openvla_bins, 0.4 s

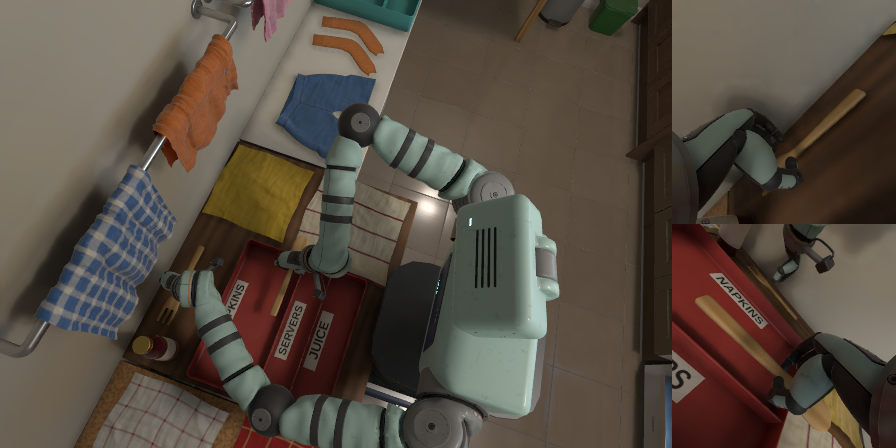R -119 119 980, -8 37 92, -95 -32 4, 5, tips 15 26 91, 16 48 91, 5 38 54. L -394 161 962, -8 38 92, 95 32 -5, 15, tips 14 -20 91, 15 -58 92, 5 -37 62. Base. Camera 1024, 8 -37 -92

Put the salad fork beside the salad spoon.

128 128 128 128 128 128 2 128 128 128 128 128 128 128 128 128 123 127 131 128 128 128 47 128 128 128 128 128 128 128 128 128 128 128 128
